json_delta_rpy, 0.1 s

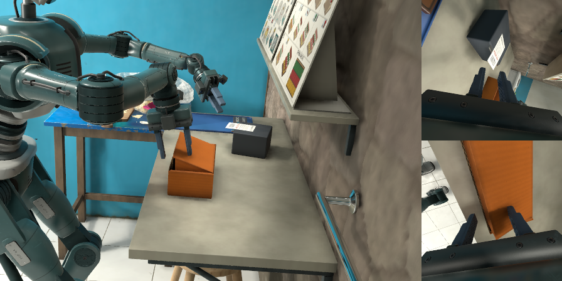R 436 -165 99, 21 -3 -98, 97 -10 21, 60. L 584 220 117, 40 -77 -49, 13 -49 86, 26. Base. Camera 413 -1416 603, 8 93 -35, 100 -6 7

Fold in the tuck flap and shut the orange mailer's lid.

{"right": {"position": {"x": -3.3, "y": 0.3, "z": -1.7}, "rotation": {"roll": 0.5, "pitch": 3.3, "yaw": -0.1}, "grip": 0.64}, "left": {"position": {"x": 0.5, "y": -0.6, "z": 0.4}, "rotation": {"roll": -0.2, "pitch": 0.0, "yaw": 0.0}}}
